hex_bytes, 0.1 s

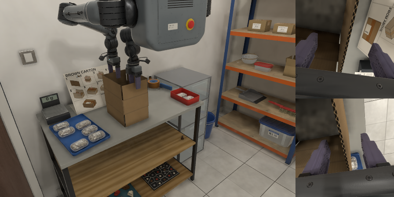R -91 453 1102, 0 100 0, 59 0 -81, 57. L -241 453 1307, 0 100 0, -59 0 81, 94. Base. Camera 714, -2 44 90, 100 3 0

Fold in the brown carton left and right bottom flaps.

8597D680C7FB7418006478567A77D97F17A7800000800800800
